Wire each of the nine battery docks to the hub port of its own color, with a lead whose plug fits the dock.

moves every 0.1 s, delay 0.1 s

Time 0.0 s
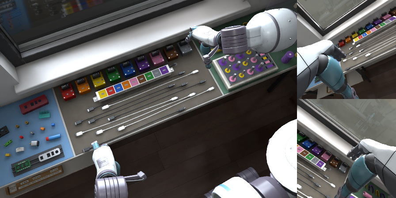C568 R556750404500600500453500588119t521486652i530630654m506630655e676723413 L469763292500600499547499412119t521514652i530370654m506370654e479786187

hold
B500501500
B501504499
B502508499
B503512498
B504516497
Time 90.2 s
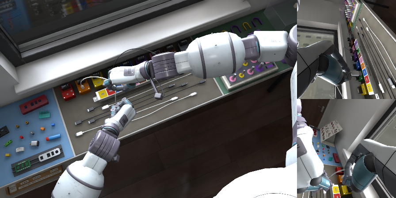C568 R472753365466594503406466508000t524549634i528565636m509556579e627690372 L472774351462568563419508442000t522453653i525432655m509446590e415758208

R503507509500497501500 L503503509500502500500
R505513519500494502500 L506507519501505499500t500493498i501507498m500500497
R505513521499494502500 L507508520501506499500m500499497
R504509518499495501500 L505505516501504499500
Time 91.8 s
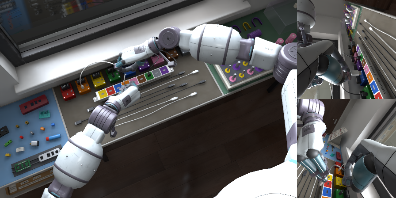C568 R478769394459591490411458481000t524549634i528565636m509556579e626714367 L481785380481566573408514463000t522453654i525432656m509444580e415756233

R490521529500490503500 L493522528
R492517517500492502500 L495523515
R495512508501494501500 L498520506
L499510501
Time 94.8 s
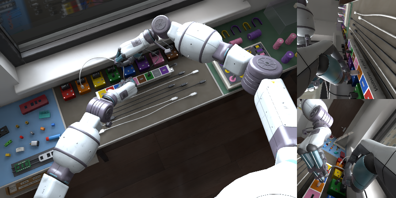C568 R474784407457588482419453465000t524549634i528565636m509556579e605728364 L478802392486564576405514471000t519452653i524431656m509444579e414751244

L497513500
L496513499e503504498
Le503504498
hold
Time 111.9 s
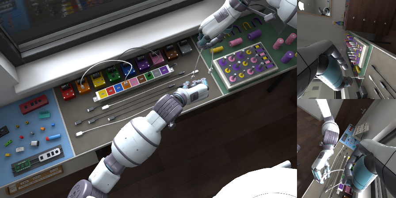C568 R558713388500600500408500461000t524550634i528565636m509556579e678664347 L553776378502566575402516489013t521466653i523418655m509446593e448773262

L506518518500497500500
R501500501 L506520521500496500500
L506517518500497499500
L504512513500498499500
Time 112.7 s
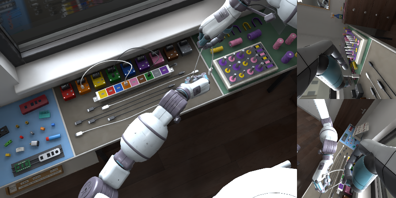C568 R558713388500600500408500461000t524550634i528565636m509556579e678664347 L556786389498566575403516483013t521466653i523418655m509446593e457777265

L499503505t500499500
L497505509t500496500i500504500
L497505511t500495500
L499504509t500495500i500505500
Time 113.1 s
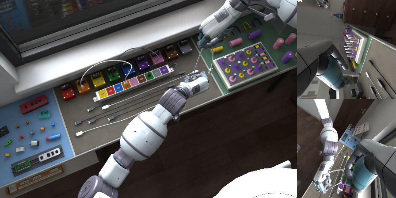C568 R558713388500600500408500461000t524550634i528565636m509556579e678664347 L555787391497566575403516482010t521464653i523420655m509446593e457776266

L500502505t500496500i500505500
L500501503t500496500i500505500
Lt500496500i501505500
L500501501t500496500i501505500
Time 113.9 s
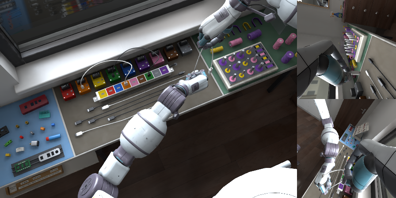C568 R558713388500600500408500461000t524550634i528565636m509556579e678664347 L555788393498566575403516483000t521454653i524431655m509446593e458775267

Lt500497499m500500499
R497501500 L496499499500499500500t500494498i501506498m500500497
R491504501500500501500 L485497497i500507498m500501496
R483507503499500502500 L472495493501498501500m500501496
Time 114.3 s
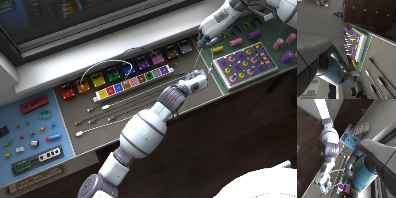C568 R558713388499600500408499461000t524550634i528565636m509556579e677664347 L554788393497566575403516482000t521454654i525433656m509446591e457775267

R474511504498499503500e483499513 L458493490501497501500i501506498m500500496e475497479
R468513504498499503500 L451491488501497500500
R467513505499499503500 L447490488501497500500t501493498i501506498m500499497
R468513504499500504500 L447490489501496501500t500493498i501507498
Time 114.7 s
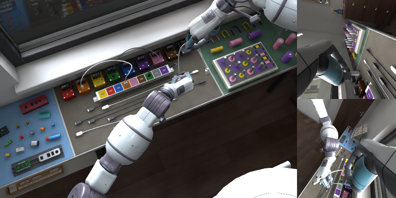C568 R546718390495600498409495460000t524550634i528565636m509556579e671664352 L536785389493565576404516478000t521453653i525433656m509446587e447774259

R469514504499500504500 L449491488501496501500t500492498i501508498m500500497
R469514505499499504500e478505514 L449490488501496501500t501492498m500500497
R469513505499499504500e477505514 L448490488501496501500t501491498m500500497
R468513505498500504500e477507513 L448491488501497500500i502508497m500499497
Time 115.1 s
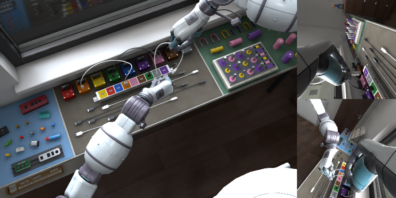C568 R532724392490599496409489459000t524550634i528565636m509556579e661667359 L513780384488564576405515473000t521454654i525434655m509445583e432768248

R468514505498500504500e477510512 L448491488501497500500t501490497
R468513505499500504500e476510512 L447490489501496501500t501490497i502510497m500499498
R469514504499500504500e476511511 L448491488501496501500m500500498
R469515504499499504500e476512511 L449492488501497501500
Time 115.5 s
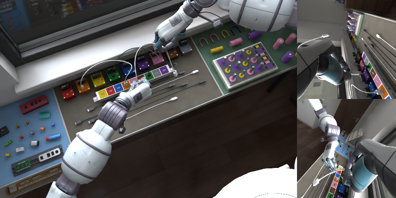C568 R518730394485599493410483459000t524550634i528565636m509556579e650670364 L490776378484563576406515468000t522452654i525433656m509444580e418759237

R468513505499499505500e475512510 L447491492501497501500i501510497
R468515505498500504500e475514510 L448495499501497500500
R468513505499500504500e475514509 L448499510501497500500
R469514505499500504500e475514508 L452504521
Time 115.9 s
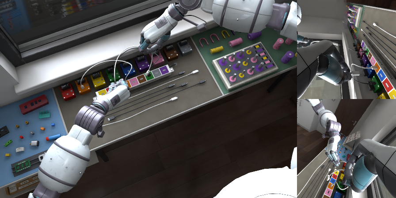C568 R504735396480597490412477459000t524550634i528565636m509556579e639676369 L468773376480561577408514464000t522453654i525434655m509445579e407747226

R469513505499500504500e474514507 L458508530
R470514505499500504500e474515506 L464514534
R471514505499499504500e474516505 L471525532
R473512505499499504500e476515504 L478531526
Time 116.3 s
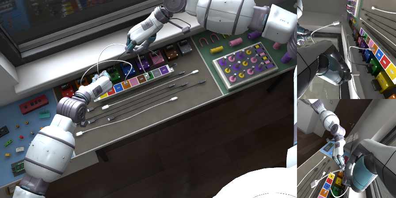C568 R491741398475596488413472459000t524550634i528565636m509556579e628682372 L451779389479561576408514464000t522453654i525434655m509445579e402739232

R474511504499500504500e477514503 L486537517
R477510503499500503500 L492538509
R481507502499500502500 L496532505
R487505501500500502500 L499523502
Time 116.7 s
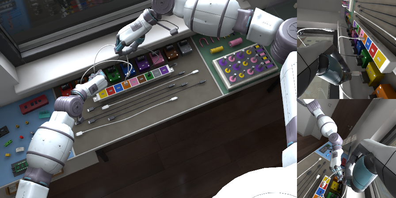C568 R480746399470594485415467458000t524550634i528565636m509556579e617688374 L445794396480561576408514464000t522453654i525434655m509445579e406742238

R494503500 L500511501
R499501500
L501500499
L501501499500499500500
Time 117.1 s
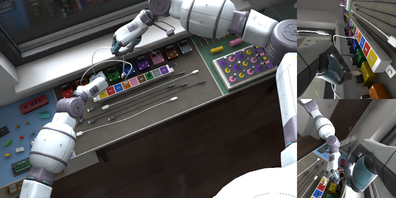C568 R477747400469594486416466458000t524550634i528565636m509556579e614690374 L445798396479561577408514464000t522453654i525434655m509445579e408745239

hold
hold
hold
hold
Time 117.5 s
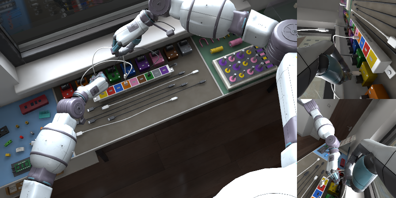C568 R477747399469594486416466458000t524550634i528565636m509556579e614690374 L445798396479561576408514463000t522453654i525434655m509445579e408745239

hold
hold
hold
hold
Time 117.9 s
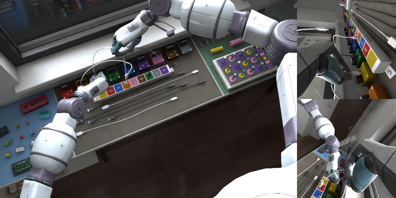C568 R477747399469594486416466458000t524550634i528565636m509556579e614690374 L445798396479561576408514463000t522453654i525434655m509445579e408745239

hold
hold
hold
L500500499500501499500
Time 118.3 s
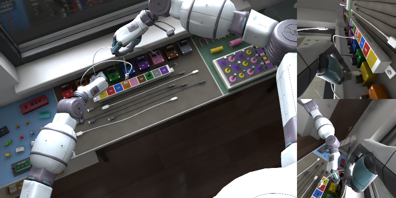C568 R477747399469594486416466458000t524550634i528565636m509556579e614690374 L445798396479561576408514463000t522453654i525434655m509445579e408745239

R500501500 L499501499501502498500
L499502499501502497500
R500501500 L499502499501501497500
R500501501 L499501499501501498500
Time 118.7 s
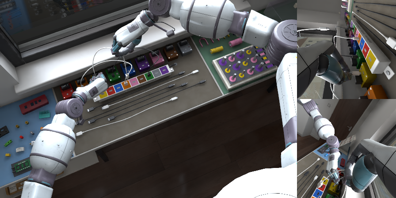C568 R477747399469594486416466458000t524550634i528565636m509556579e614690374 L445799396482561577408518465000t522453654i525434655m509445579e409747238

L499502499501501498500
R500502500 L500504500
R500502500 L500505500
R500504500 L499506500
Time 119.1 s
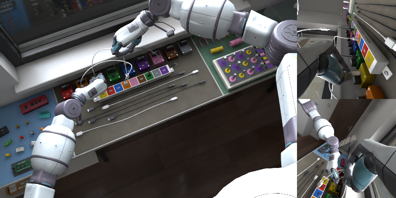C568 R477748400469594486416466458000t524550634i528565636m509556579e614691374 L445800395485561578408520466000t522453654i525434655m509445579e410749237

R500504500 L499507499
L499508499
L499510499
L498512500
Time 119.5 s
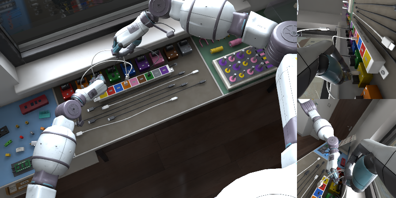C568 R477749399469594486416466458000t524550634i528565636m509556579e614692374 L444802395484560578408520466000t520453654i525434656m509445579e412751237

L498513500
L498514500
R499500501 L498515499e502504500
hold
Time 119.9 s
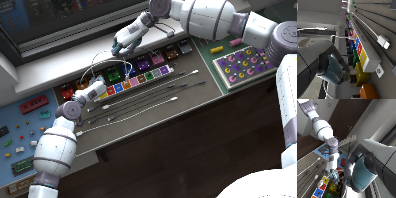C568 R478749399469594486416466458000t524550634i528565636m509556579e614692374 L444804395485560579408521466000t517452653i524432656m509445579e413753237

hold
hold
hold
L497510500
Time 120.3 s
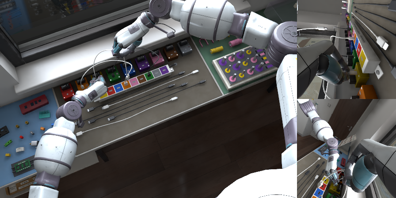C568 R478749399469594486416466458000t524550634i528565636m509556579e614692374 L444804395485560579408521467000t516450653i524431656m509445579e413753237

hold
R498499502
R497499503
R497499503
hold
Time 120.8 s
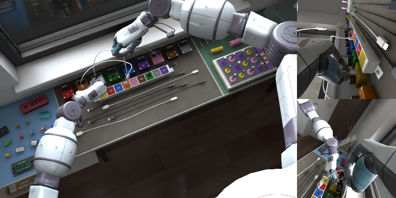C568 R477749399469594486416466458000t524550634i528565636m509556579e614692374 L444804395485560579408521467000t516450653i524431656m509445579e413753237

R498500502
hold
L497509500
L499504500t505499500i501506498m500500503
L500500500t505509500i499491500m500500507
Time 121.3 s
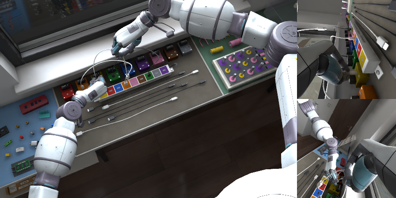C568 R477749400469594486416466458000t524550634i528565636m509556579e613692374 L444804395485560579408521467000t516450653i524431656m509445579e413753237

L500499500t505515501i499488499m500503511
L499499500t504514500i499486498m500501510
L500497500t501509500m500500507
L501497497t500503500i499496500m500499502
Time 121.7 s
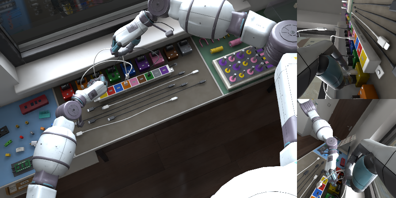C568 R477748400469594486416466458000t524550634i528565636m509556579e613692374 L444804395485560578408520466011t522465653i523419655m509447591e412752237

L503493490m500499501
L504487482i500501500
L507480474499500500500
L512474468e476469477
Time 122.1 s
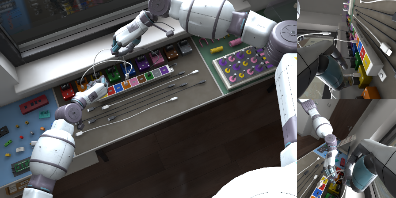C568 R477749400469594486416466458000t524550634i528565636m509556579e613692374 L445799390484561578408520466014t521466653i523418655m509445593e409749233

L516470465498499500500e477468476
R500501498499501500500 L519468463497498500500e485479472
R498503491499504500500 L522468463497498500500e494493470
R496502483500507500500 L521467462497498500500
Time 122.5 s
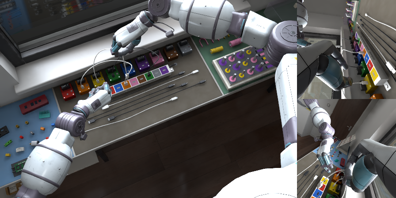C568 R477749399469594485415466460000t524550634i528565636m509556579e613691374 L452785375482563576409518463014t521466653i523418655m509445593e400737222

R494502474500510500500e515486500 L520468461497498500500
R492503467500513500500 L520470460498498500500
R490504463500515500500 L520473458498498500500
R489502463500515500500 L518476458
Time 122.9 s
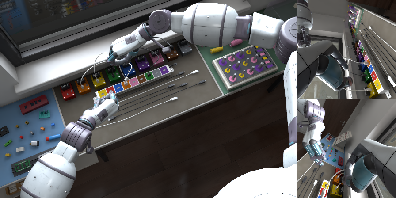C568 R473750388467594491410466474000t524550634i528565636m509556579e619686374 L461771358479565573410517460014t521466653i523418655m509445593e399736209

R491502467500513500500 L515482463499500500500
R492503471500511500500 L512487468499500500500
R492503474500510500500 L510491472
R492502475500509500500 L508493478
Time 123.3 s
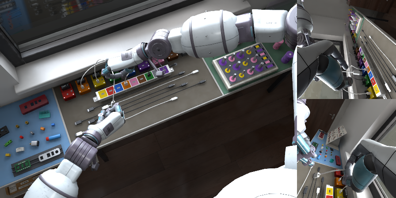C568 R470751375466594497406466492000t524550634i528565636m509556579e617668374 L467764342478566572410516459014t521466653i523418655m509445593e398731198

R493501476500508500500 L505495482
R494502478500508500500e449438482 L504496486
R495503483500508499500e457455483 L503498492
R497503487500507499500
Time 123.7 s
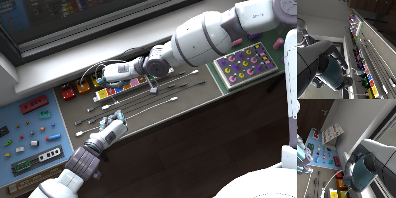C568 R467751365465594501406465503000t524550634i528565636m509556579e598639368 L469761335479566572410516459014t521466653i523418655m509445593e397727191

hold
R500501498
hold
L500500500
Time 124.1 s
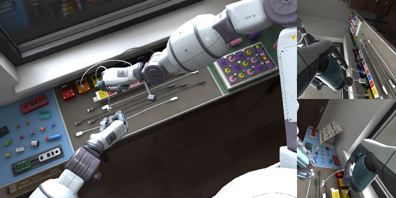C568 R466752363466594503406465508000t524550634i528565636m509556579e590631364 L470761335479566572410516459014t521466653i523418655m509445593e397727191

hold
hold
R500501499
R501501498 L499501499
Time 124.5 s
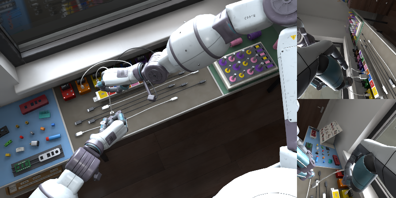C568 R466752363466594503406466508000t524550634i528565636m509556579e590630364 L469761335479566572410516459014t521466653i523418655m509445593e397727191

hold
hold
L500500500
hold
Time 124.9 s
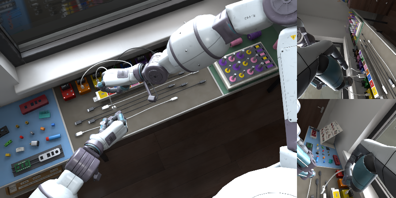C568 R467752362466594503406466508000t524550634i528565636m509556579e589630364 L469761334479566572410516459014t521466653i523418655m509445593e397726190

hold
hold
hold
hold
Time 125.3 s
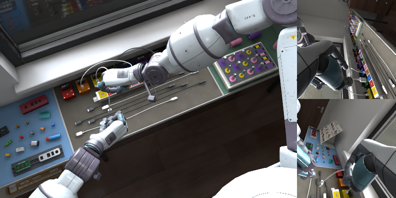C568 R466752362466594503406466508000t524550634i528565636m509556579e589630364 L469761335479566572410516459014t521466653i523418655m509445593e397726191

hold
hold
hold
hold
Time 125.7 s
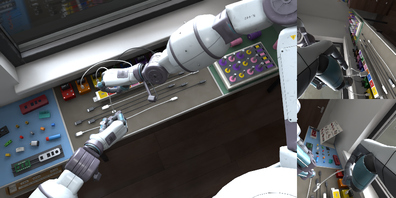C568 R466752362466594503406466508000t524550634i528565636m509556579e589630364 L469761335479566572410516459014t521466653i523418655m509445593e397726191

hold
hold
hold
hold
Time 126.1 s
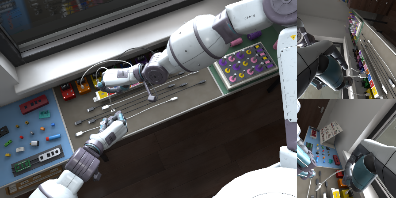C568 R466752362466594503406466508000t524550634i528565636m509556579e589630364 L469761335479566572410516459014t521466653i523418655m509445593e397726191

hold
hold
hold
hold
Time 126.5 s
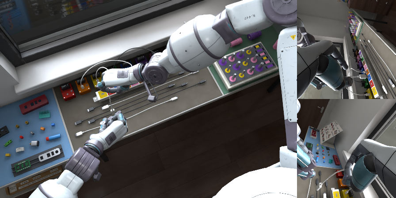C568 R466752362466594503406466508000t524550634i528565636m509556579e589630364 L469761335479566572410516459014t521466653i523418655m509445593e397726191

hold
hold
L500506505499500501500
L500512510
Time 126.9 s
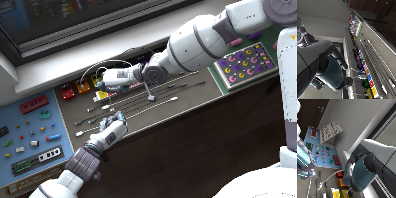C568 R466752362466594503406466508000t524550634i528565636m509556579e589630364 L469762335479566572410516459014t521466653i523418655m509445593e397726191

L500518515498500501500
L499521517497500501500
L500517516
L500512511498500500500
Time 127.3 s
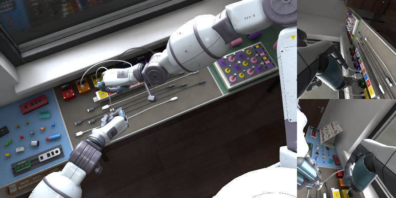C568 R466752362466594503406466508000t524550634i528565636m509556579e589630364 L469769341478568570410513458014t521466653i523418655m509445593e398733196

L500506505
L500502501
hold
hold
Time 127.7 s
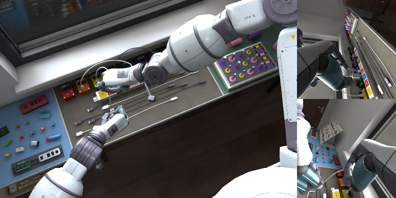C568 R466752362466594503406466508000t524550634i528565636m509556579e589630364 L469772343478569569410512458014t521466653i523418655m509445593e399735199

hold
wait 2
L501499501
hold
hold
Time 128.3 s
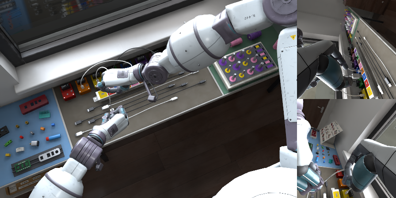C568 R466752362466594503406466508000t524550634i528565636m509556579e589630364 L469772343478569569410513458014t521466653i523418655m509445593e399735200

hold
L497504507500500501500t500496500i500502500
L495508513t500495500i500504500
L495508514501500501500t500495500
L496505510t500495500i500504500
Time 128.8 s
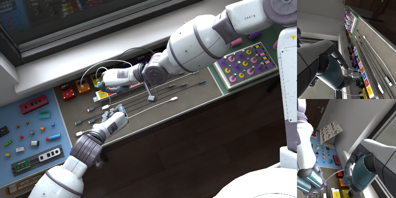C568 R466752362466594503406466508000t524550634i528565636m509556579e589630364 L468773346477569569410512458010t521463653i523420655m509445593e400737202

L498503505t500496500i501504500
L500500502t500496500i501504500
L500500501t500496500i501504500
Lt500496500i500504500
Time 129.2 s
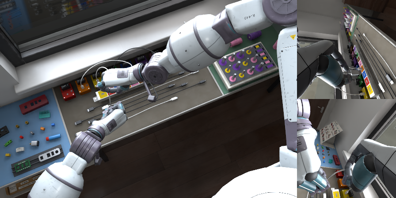C568 R466752362466594503406466508000t524550634i528565636m509556579e589630364 L467775349477568570410512458003t522458653i524425655m509445593e400738204

Lt500495500i500504500
Lt500495500i500504500
Lt500495500i501504500
Lt500495500i501504500
